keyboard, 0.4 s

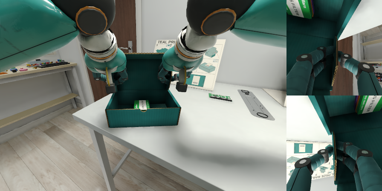R 92 110 345, 0 66 76, -100 -6 5, 0, tips 0 -8 145, 12 7 146, -12 6 147. L -99 112 335, -12 66 74, -98 5 -21, 0, tips 0 9 145, 12 -5 145, -12 -6 147. Base. Head -3 27. Camera 251, 0 45 89, 100 0 0

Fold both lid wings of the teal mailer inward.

R> d4 f20 s15 i13 q5 l1 L> a2 f20 s16 i13 e5 j3 index 0 2 0
